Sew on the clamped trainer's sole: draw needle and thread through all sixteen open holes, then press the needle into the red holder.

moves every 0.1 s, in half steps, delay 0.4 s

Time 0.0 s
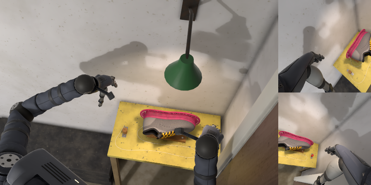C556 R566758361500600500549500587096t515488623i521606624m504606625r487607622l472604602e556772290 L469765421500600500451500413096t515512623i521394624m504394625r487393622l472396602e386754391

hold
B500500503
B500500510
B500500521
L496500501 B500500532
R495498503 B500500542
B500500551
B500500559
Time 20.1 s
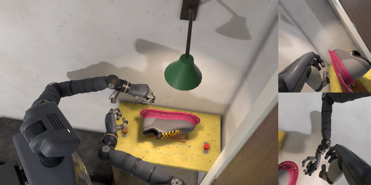C556 R484795411567526569433482572009t518530606i518564607m506543574r490540566l478539560e537771322 L518815441553583485418555514005t518467607i518438608m506457574r490460566l478461559e396807453

R496516492498492489500e502482504
R496510495498496493500
hold
hold
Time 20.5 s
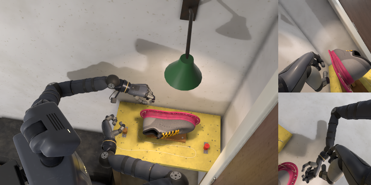C556 R481802409562518576423496564009t518530606i518564607m506543574r490540566l478539560e538764324 L518815441553583485418555514005t518467607i518438608m506457574r490460566l478461559e396807453

hold
R499518504e500528493 L504512495
R500540510e499564482 L507526490
R501564518e490598473 L510532487
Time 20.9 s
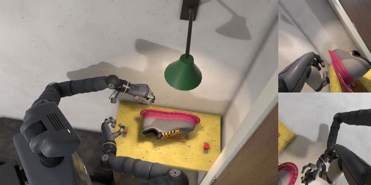C556 R480803408561516578421500562009t518530606i518564607m506543574r490540566l478539560e537763325 L518815441553583485418555514005t518467607i518438608m506457574r490460566l478461559e396807453

R502584524e480618463 L508526489
R500596527e467626458 L505514494
R497602528e456620459 L501506498
R498606529
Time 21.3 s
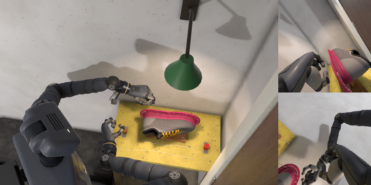C556 R480809410561516578421500562009t518530606i518564607m506543574r490540566l478539560e536776322 L519818439553584485417555514005t518467607i518438608m506457574r490460566l478461559e397809451

R502604531 L500500500500502500500
R510594537
R519580542e468530519
R521556538e479516522
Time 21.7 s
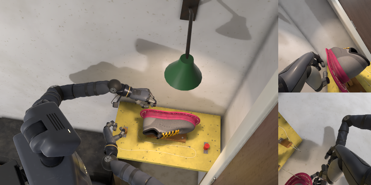C556 R480830416561516577422500562009t518530606i518564607m506543574r490540566l478539560e528800314 L520821438553583485418555514005t518467607i518438608m506457574r490460566l478461559e397810450

R520536530e485508516
R516522522e492502511
R514512515
R508506509
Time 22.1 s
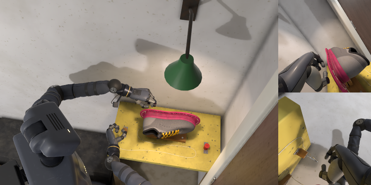C556 R483849424561515578422500562009t518530606i518564607m506543574r490540566l478539560e521808317 L520821438553583485418555515005t518467607i518438608m506457574r490460566l478461559e397810451

hold
hold
R500498500
hold
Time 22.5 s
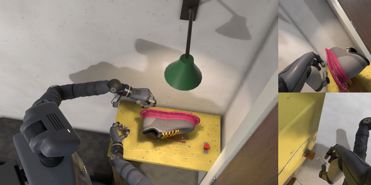C556 R486854429561516578421500562009t518530606i518564607m506543574r490540566l478539560e519808319 L520821438553583485418555515005t518467607i518438608m506457574r490460566l478461559e397810450

hold
R500498500t500504500i500496500
R501496498t500505500
Ri500495500
Ri501495500
Rt500501500i501495500
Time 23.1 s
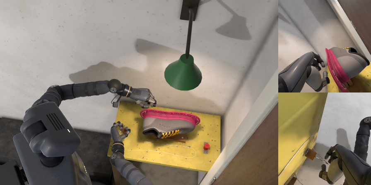C556 R486854429561516578421500562008t518531606i518563608m506543574r490540566l478539560e519808319 L520821438553583484418555515005t518467607i518438608m506457574r490460566l478461559e397810450

Rt500501500i501495500
Rt500502500i500495500
Rt500503500i500495500
Rt500503500i500495499
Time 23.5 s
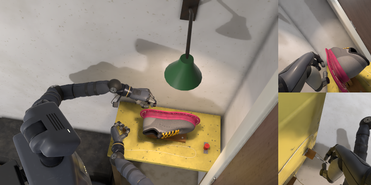C556 R487853429561516578421500562000t518535606i519557608m506543574r490540566l478539560e519808319 L520821438553583484418555515005t518467607i518438608m506457574r490460566l478461559e397810450

Rt500503500i501495499
Rt500500499i500499499
Rt501504498i501496498m500500498r500501498l500500499
Ri501496497m500500497r500500497l501500497
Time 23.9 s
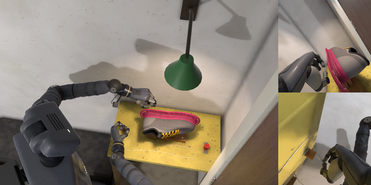C556 R487853429561516578421500562000t518537607i519552608m506543574r490540566l478539560e519808319 L520821438553583484418555515005t518467607i518438608m506457574r490460566l478461559e397810450

Rm500500497r500500497
Rt500504498m500500497r500500497l501500497
Rm500500497r500500497
Rm500500497l500501498
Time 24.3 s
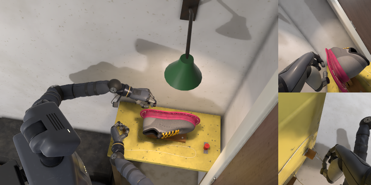C556 R487853429561516578421500562000t518538606i520551608m506543573r490540564l479539558e519808319 L520821438553583484418555515005t518467607i518438608m506457574r490460566l478461559e397810450

Rm500500497r500501498
R500496500m500500499
R500492500r500501500
R500482500m500500501l500500501
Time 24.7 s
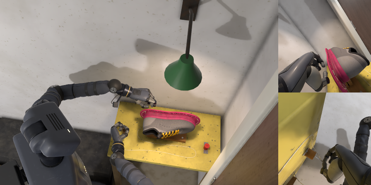C556 R487853429561516578421500562000t518538606i520551607m506544569r490540561l479539555e519808319 L520821438553583484418555515005t518467607i518438608m506457574r490460566l478461559e397810450

R500472500r500500501
R501458498m500500501
R499444494e523470502
R495430486e530462500
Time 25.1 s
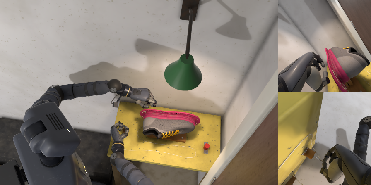C556 R486851429561516578421500562000t518538606i520551607m506544568r490541560l479540555e520807319 L520821438553583484418555515005t518467607i518438608m506457574r490460566l478461559e397810450

R490422473e533460492
R490418463e532460487
R487416458e530458487
R487420458e527460488
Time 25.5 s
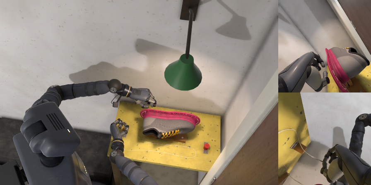C556 R486840427561516578421500562000t518539606i520551607m506544569r490541561l479540556e525801319 L520821438553583484418555515005t518467607i518438608m506457574r490460566l478461559e397810450

R487424460e523462490
R490434467e518466493
R492446471e514472495
R494462478e510480497
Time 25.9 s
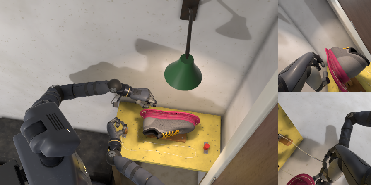C556 R483820418561516578421500562000t518539606i520551607m506544569r490541561l479540556e532792316 L520821438553583484418555515005t518467607i518438608m506457574r490460566l478461559e397810451

R495474486
R498486493
hold
hold
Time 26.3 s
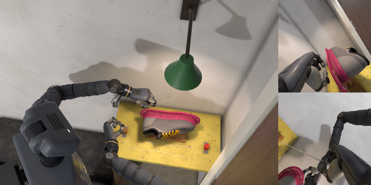C556 R482810412561516578421500562000t518539606i520551607m506544569r490541561l479540556e535786315 L520821438553583484418555515005t518467607i518438608m506457574r490460566l478461559e397810450

hold
hold
hold
hold
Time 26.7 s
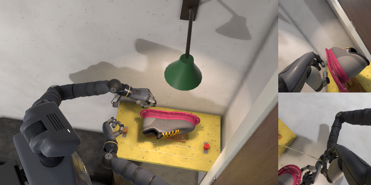C556 R481808411561516578421500562000t518539606i520551607m506544569r490541561l479540556e536785314 L520821438553583484418555515005t518467607i518438608m506457574r490460566l478461559e397810450

hold
R502500501500502500500
R505502504499504502500e500496507
R511508506495508504500e501486516
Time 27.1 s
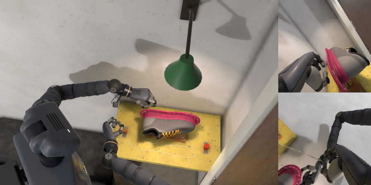C556 R481808411561516578421500562000t518539606i520551607m506544569r490541561l479540556e536785314 L520821438553583484418555515005t518467607i518438608m506457574r490460566l478461559e397810450

R518514509492514504500e499482524
R526518512490520507500e496478532
R530520513487526510500e494472541
R530520513485530514500e491466548
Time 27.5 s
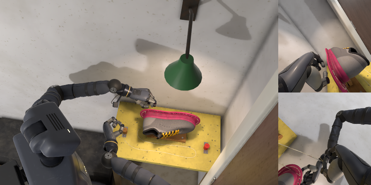C556 R483809412563518575423500564000t518539606i520551607m506544569r490541561l479540556e536784316 L520821438553583485418555515005t518467607i518438608m506457574r490460566l478461559e397810450

R530518513485534516500e486466552
R532518511487538518500e483458555
R531516508486542519500e478460556
R530514507485546524500e479458552
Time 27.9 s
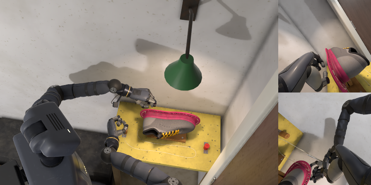C556 R489814414574529561436502577000t518539606i520551607m506544569r490541561l479540556e534778325 L520821438553583484418555515005t518467607i518438608m506457574r490460566l478461559e397810450

R526512505487548528500e475458549
R526510505488552529500e472464547
R525510504490558533500e476468539
R523508502496564539500e478466533
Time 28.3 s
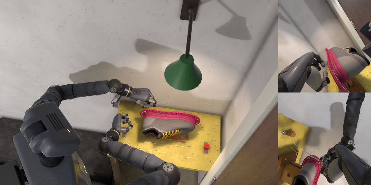C556 R497819415583546532463503593000t518539606i520551607m506544569r490541561l479540556e530769336 L520821438553583485418555515005t518467607i518438608m506457574r490460566l478461559e397810450

R523504500501574546500e480472527
R521500498507586550500e488476516
R520496497516592555500e494486508
R515492496524592548500e504494495
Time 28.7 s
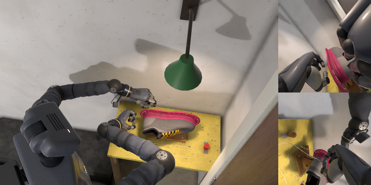C556 R502822415574567493504505600000t518539606i520551607m506544569r490541561l479540556e525762345 L520821438553583484418555515005t518467607i518438608m506457574r490460566l478461559e397810451

R512488491528586539500e510496490 Le498500499
R507486490530576530500e511496488
R503484492529568522500e511496488
R500484493526562515500e508496489 Le500498500
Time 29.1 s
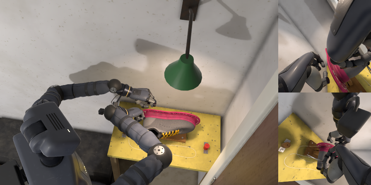C556 R504821413522592468569509572000t518539606i520551607m506544569r490541561l479540556e524758346 L520821438553583485418555515005t518467607i518438608m506457574r490460566l478461559e397809450

R499484492526556509500e507498490
R498484489522550507500e506492492 Le498494496
R496486489519544504500e504488498
R496484492516540502500e500488500
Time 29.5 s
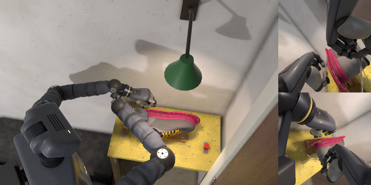C556 R504819412496598482593510537000t518539606i520551607m506544569r490541561l479540556e526758344 L520821438553583484418555515005t518467607i518438608m506457574r490460566l478461559e397810451

R496484495514534501500e498490499
R495486494513528500500e499492502
R496490492508524499500e498490503
R496492495506520499500e498490503 Le498498499
